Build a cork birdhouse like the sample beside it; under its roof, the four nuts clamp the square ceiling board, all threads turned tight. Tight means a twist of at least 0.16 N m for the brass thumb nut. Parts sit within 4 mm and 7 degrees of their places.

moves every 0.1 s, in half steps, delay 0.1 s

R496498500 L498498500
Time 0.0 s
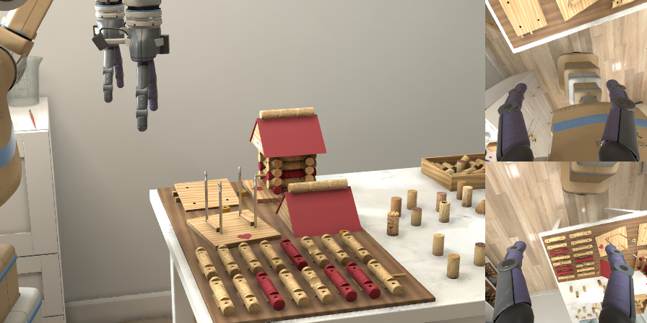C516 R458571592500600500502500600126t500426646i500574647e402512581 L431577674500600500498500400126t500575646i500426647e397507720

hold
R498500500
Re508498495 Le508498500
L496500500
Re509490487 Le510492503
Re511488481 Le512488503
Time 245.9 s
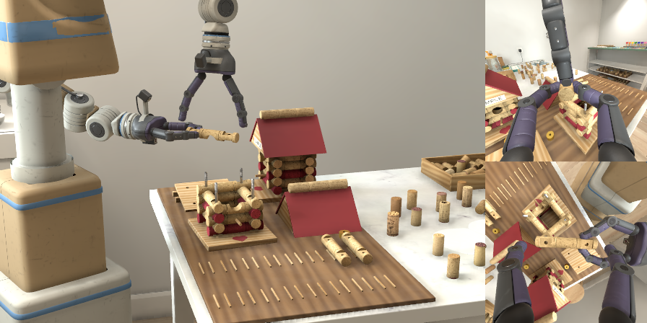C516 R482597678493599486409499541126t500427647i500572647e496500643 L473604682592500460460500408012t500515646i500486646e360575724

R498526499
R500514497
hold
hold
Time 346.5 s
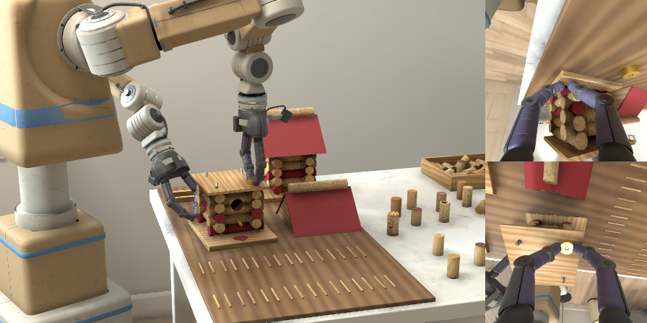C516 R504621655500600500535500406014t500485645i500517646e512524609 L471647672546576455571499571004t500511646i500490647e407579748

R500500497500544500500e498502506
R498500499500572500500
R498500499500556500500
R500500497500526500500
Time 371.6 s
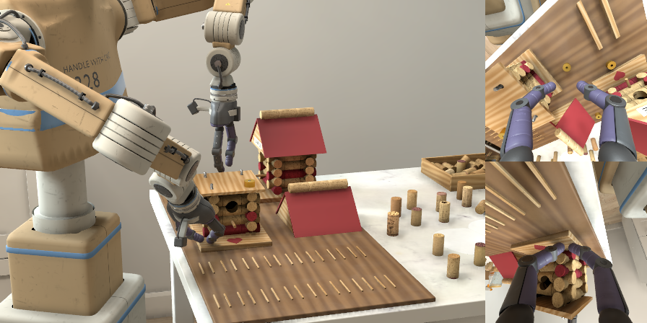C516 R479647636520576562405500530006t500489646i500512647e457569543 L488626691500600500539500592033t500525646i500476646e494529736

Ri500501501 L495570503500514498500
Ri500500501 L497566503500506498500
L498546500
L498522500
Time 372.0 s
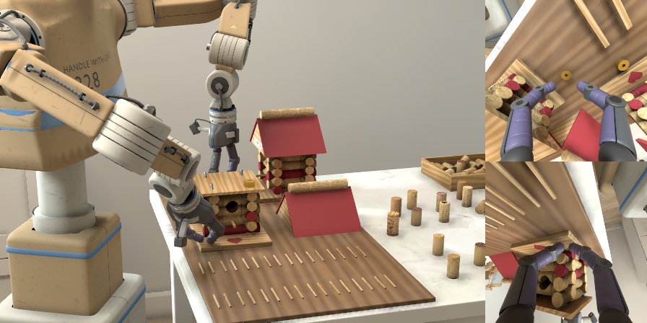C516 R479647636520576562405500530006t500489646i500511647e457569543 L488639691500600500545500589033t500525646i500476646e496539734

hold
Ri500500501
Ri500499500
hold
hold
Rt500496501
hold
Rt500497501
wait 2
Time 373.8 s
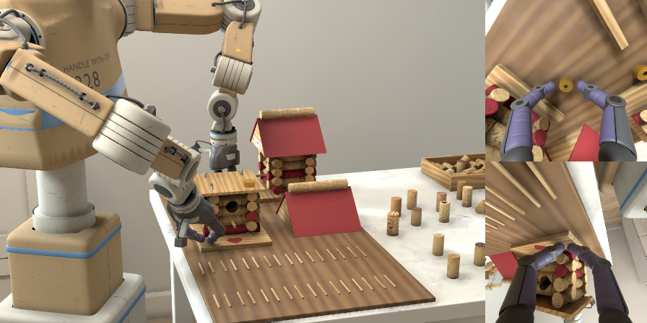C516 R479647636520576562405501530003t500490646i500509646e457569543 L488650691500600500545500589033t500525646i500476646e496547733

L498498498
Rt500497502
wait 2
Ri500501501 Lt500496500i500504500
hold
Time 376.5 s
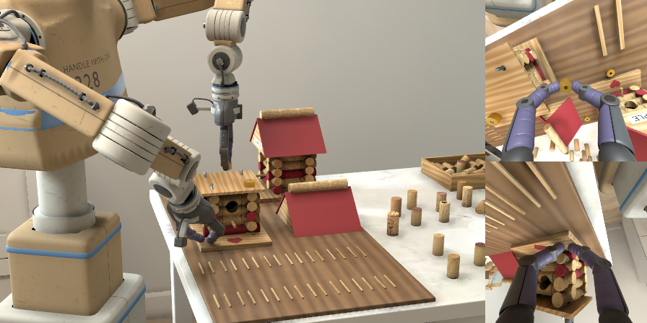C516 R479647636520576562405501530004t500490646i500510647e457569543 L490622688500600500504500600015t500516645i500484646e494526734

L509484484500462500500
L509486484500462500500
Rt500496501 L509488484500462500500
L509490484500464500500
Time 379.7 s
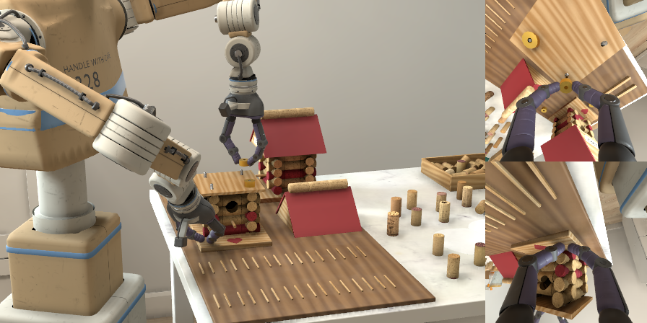C516 R479647636520576562405501530004t500490646i500510646e457569543 L498616671500600500412500548015t500516645i500484646e497524719

L492510493
L498510500
L498508500
Rt500496501 L498504500
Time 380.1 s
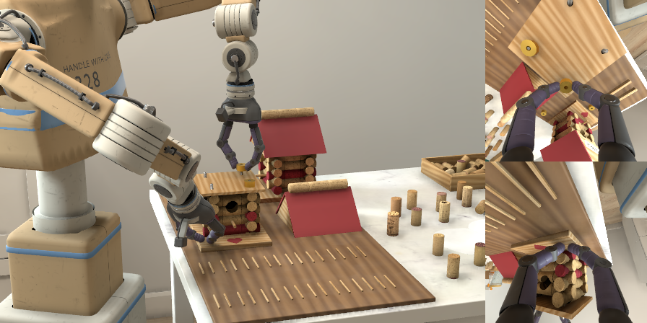C516 R479647636520576562405501530004t500490646i500510646e457569543 L498619671500600500412500548015t500516645i500484646e498526718

hold
hold
hold
L498500498
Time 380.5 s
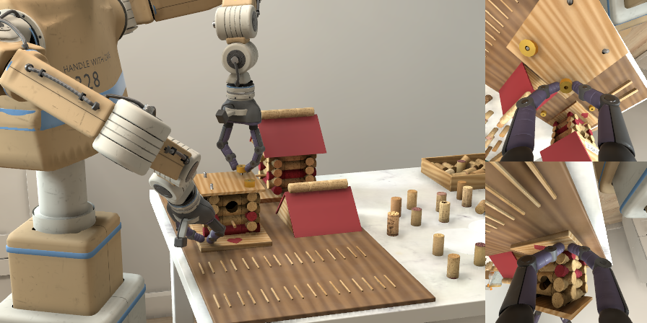C516 R479647636520576562405500530004t500489646i500510646e457569543 L498619671500600500412500548015t500516645i500484646e498526718

Rt500497502 L498504498
Ri500500501 L498504500
L498502500500506500500
L498498498500546500500
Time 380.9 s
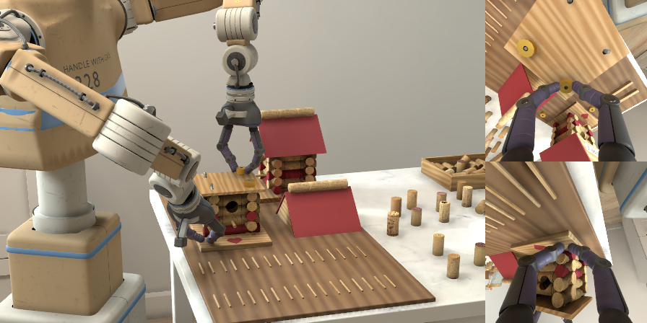C516 R479647636520576562405500530004t500489646i500510647e457569543 L498620671500600500413500549015t500516645i500484646e498527718

Rt500497502 L498498498500588500500
L498498498500608500500e499490494
L498498498500612500500
L498498498500616500500e496482493
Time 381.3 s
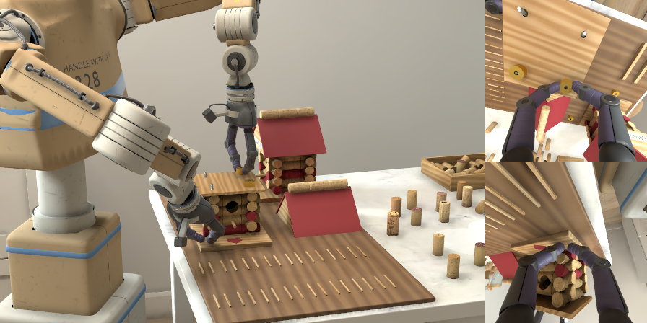C516 R479647636520576562405500530004t500489646i500510647e457569543 L498620671500600500467500594015t500516645i500484646e498525717

L500498498500614500500
Ri500501500 L500498498500614500500
L500498498500616500500
L498498498500612500500e498488492
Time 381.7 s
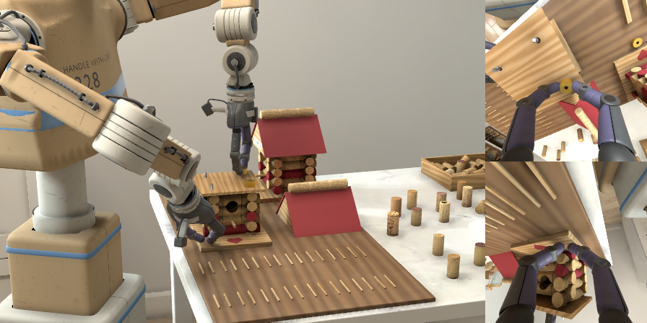C516 R479647636520576562405500530004t500489646i500510647e457569543 L498620671500600500548500588015t500516645i500484646e497522716

L498498498500614500500
L498498498500614500500
L498498498500612500500e496486491
L497498497500614500500
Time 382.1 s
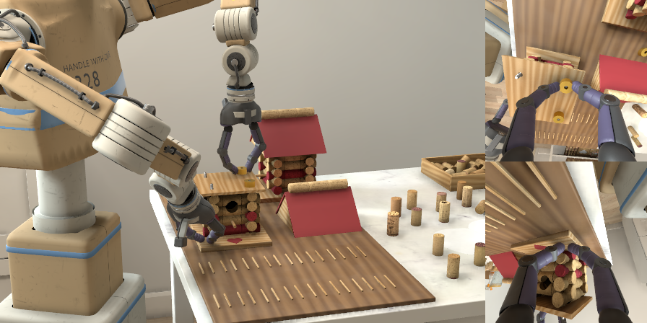C516 R479647636520576562405501530004t500490646i500510647e457569543 L498620671500600500597500523015t500516645i500484646e497519715

L497498497500612500500
L498498498498614500500e496488491
L498498498498612500500
L497498497500614500500
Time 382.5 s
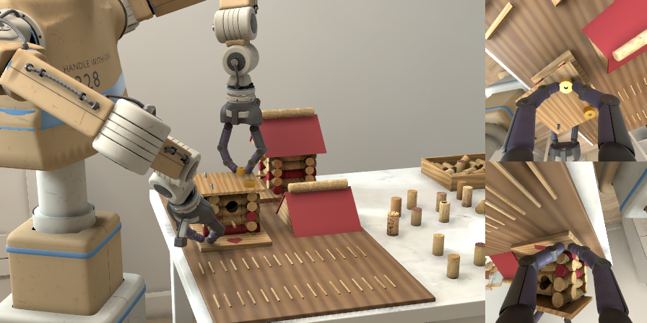C516 R479647636520576562405501530004t500490646i500510647e457568543 L498621671500600500583500445015t500516645i500484646e496516714

L497498497500616500500e502504498
L498498498500616500500
Rt500496501 L498498498500614500500
L496498499500612498500e500502498
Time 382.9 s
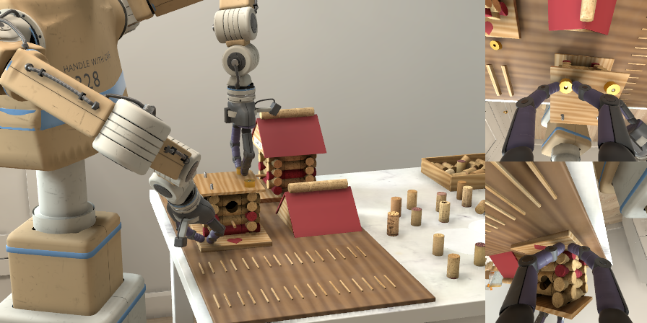C516 R479647636520576562405501530004t500490646i500510647e457569543 L498621671500600501514501401015t500516645i500484646e495516713

L496498499498614500500
Rt500496502 L498498498498612500500
L498498498500612500500e501502496
L498498498500614500500e504510501
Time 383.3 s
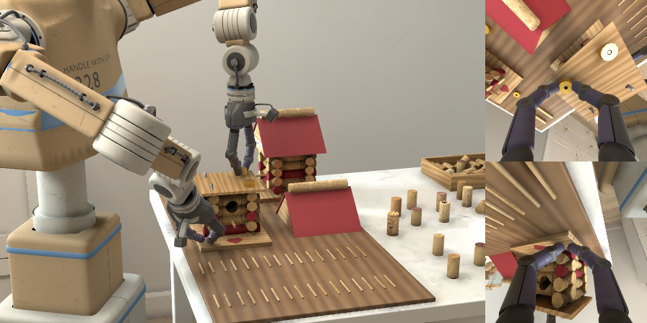C516 R479647636520576562405500530004t500489646i500510646e457569543 L498621671500600500436500423015t500516645i500484646e495516713

L498500498500614500500
L498500498500612500500
L498498498500608500500
L498498500500566500500
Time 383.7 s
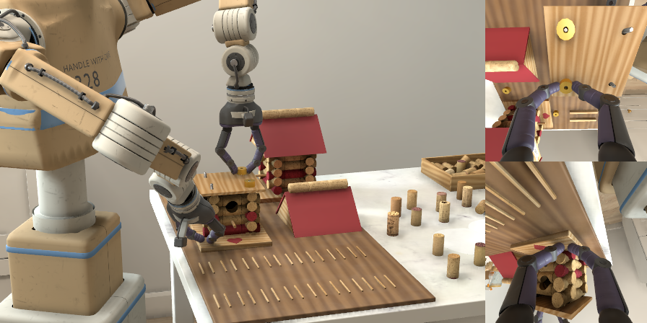C516 R479647636520576562405500530004t500489646i500510646e457569543 L498621671500600500400500494015t500516645i500484646e495515712

L498498500500526500500
Ri500501501
hold
Lt500485494i500523490
L498498500t500495498i500508497
Rt500497502 L498498502500498500500t500501500i500499500
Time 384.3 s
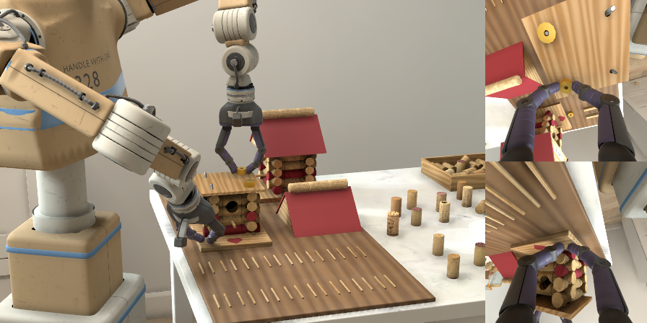C516 R479647636520576562405500530004t500489646i500510647e457569543 L498621671500600500400500505016t500516645i500484646e495515712

L498498502500496500500t500503500i500497500
L498498502500486500500t500503500i500497500
L498498500500448500500
L498498500500410500500i500498500
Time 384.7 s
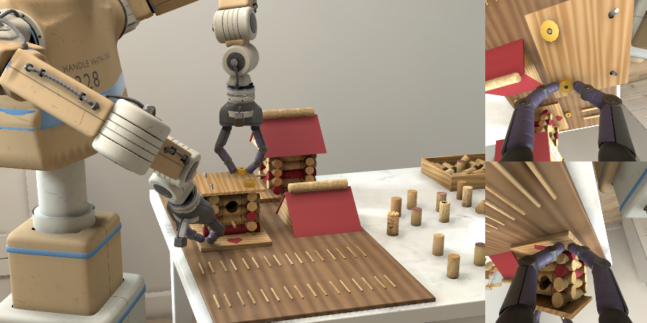C516 R479647636520576562405500530004t500489646i500510647e457569543 L498621671500600500401500488023t500520645i500481646e495516713

L498498500500394500500t500502500i500498500
L498498500500388500500i500498500e503510505
L498498500500390498500t500502500
L498498500500388498500
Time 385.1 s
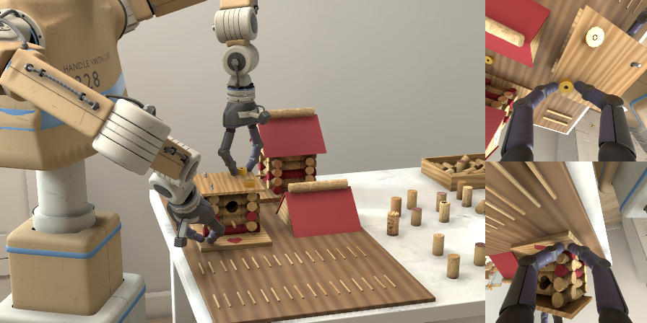C516 R479647636520576562405500530004t500489646i500510647e457569543 L498621671500600500440500420027t500522645i500479646e496518715

L496498501500388500500i500499501
Ri500502500 L498496500500388500500t500501501
L498498500500388500500e502510502
L498498500500388500500
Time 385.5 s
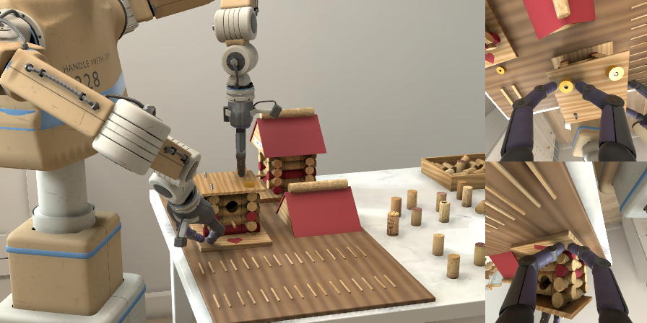C516 R479647636520576562405500530004t500490646i500510647e457569543 L498621671500600500518500402029t500523646i500477647e497521716

L498498500500386500500
L498498500500390500500
L498498500500390500500
Ri500500501 L498498500500388500500e502508502
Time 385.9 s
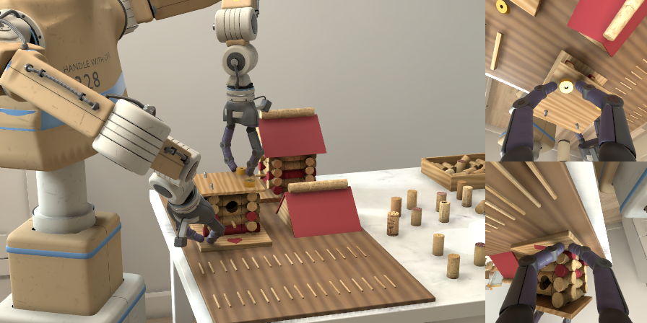C516 R479647636520576562405501530005t500490646i500511647e457569543 L498620671500600500585500447029t500523646i500477647e498524718

L498498500500388500500
Ri500499500 L498498500500388500500
L498498500500388500500
L498498500500386500500
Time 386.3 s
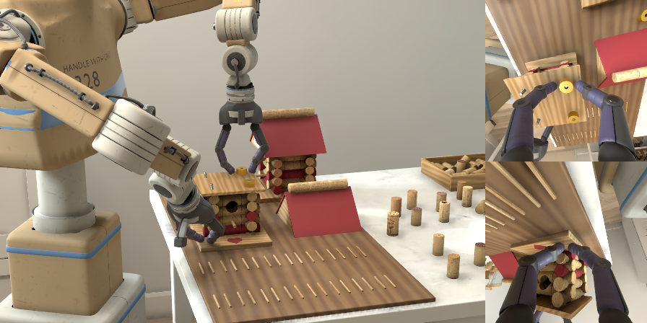C516 R479647636520576562405500530004t500489646i500510647e457569543 L498621671500600500596500526029t500523646i500477647e498526718

L498498500500388500500e500506502
L498498500500386500500
L498498500500386500500e499492496
Rt500496501 L498496500500388500500
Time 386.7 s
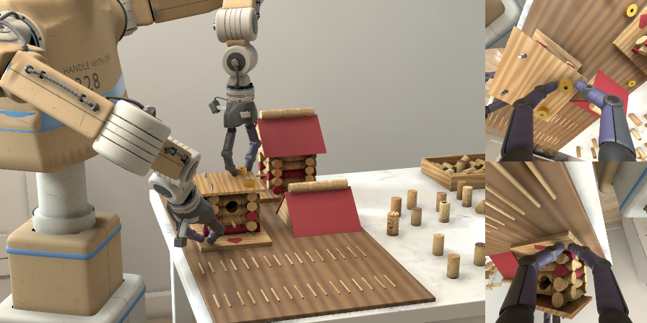C516 R479647636520576562405500530004t500489646i500510647e457569543 L498621671500600500545500589029t500523646i500477647e498527718

L498496500500388500500
L498498500500388500500e503512503
L498498500500386500500e500494498
L498498500500390500500e497488497
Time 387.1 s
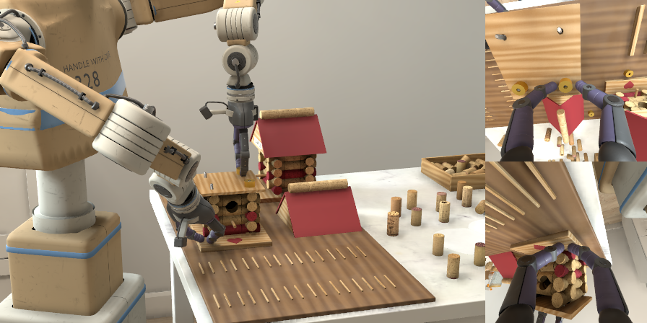C516 R479647636520576562405500530004t500489646i500510646e457569543 L498620671500600500465500594029t500523646i500477647e498527719

Rt500497502 L498498500500388500500
L498498500500396500500
L498498500500434500500
hold
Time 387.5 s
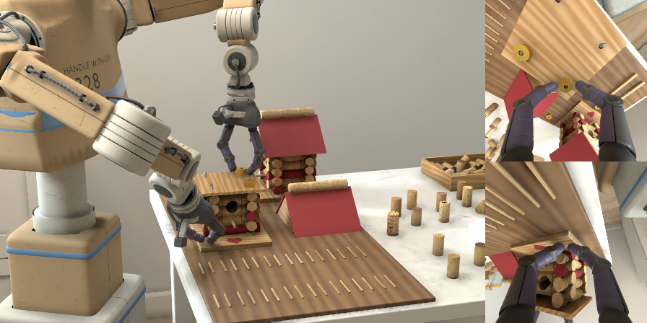C516 R479647636520576562405500530004t500489646i500510647e457569543 L498621671500600500413500550029t500523646i500477647e498528719

hold
hold
L498498498t500494500i500506500
hold
Rt500497502 Lt500494500i500506500
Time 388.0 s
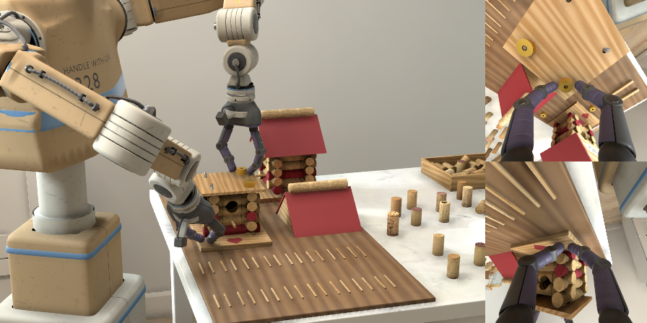C516 R479647636520576562405500530004t500489646i500510647e457569543 L498621671500600500413500549021t500519646i500481647e498528719

Lt500494500i500506500
Lt500496498i500505498
L500498500500510498500t500492496i500512495
L500498500500548498500t500488494i500519491
L498496500500588500500t500486494i500520491e499488496
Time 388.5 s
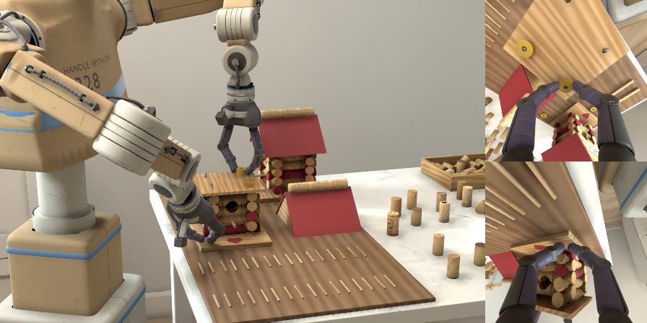C516 R479647636520576562405501530004t500490646i500510647e457569543 L498621671500600500416500555017t500517646i500484647e498528719

L498496500500608500500i500519492
L498496500500610500500
L498496500500610500500e496484493
L498496500500612500500
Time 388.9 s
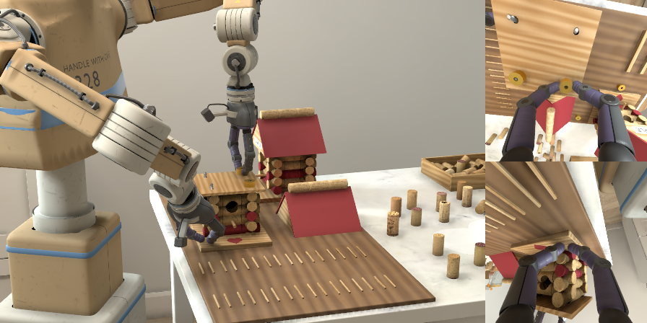C516 R479647636520576562405501530004t500490646i500510647e457569543 L498621671500600500479500598016t500517646i500484646e498525718

L498496500500614500500
Rt500497501 L498496500500612500500
L498496500500612500500e496484491
L498496500500614500500
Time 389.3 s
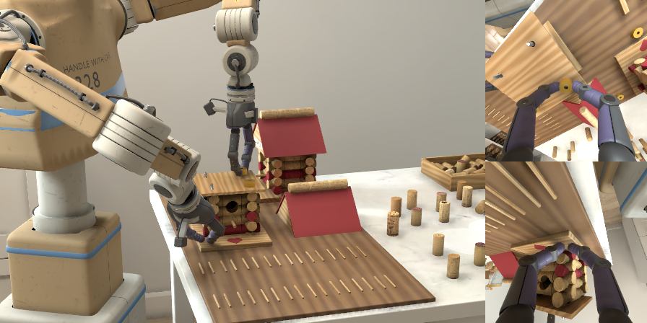C516 R479647636520576562405501530004t500490646i500510647e457569543 L498621671500600500558500581016t500516646i500484646e497523717

L498496500500614500500
L498496500500612500500
L498496500500612498500e496484491
L498496500500612498500
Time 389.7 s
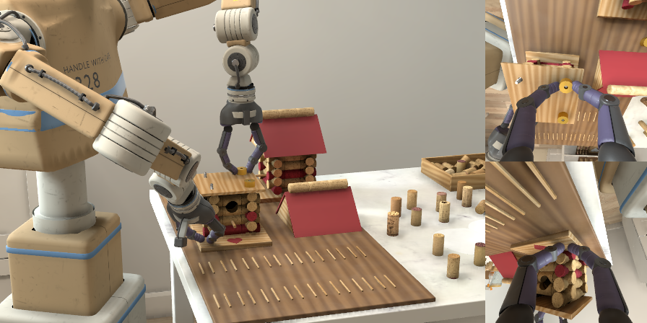C516 R479647636520576562405500530004t500489646i500510646e457569543 L498621671500600500599500512016t500516646i500484646e497520715

L498496500500612500500
L498496500500616500500
L498496500500614500500e495486489
L498496500500614500500
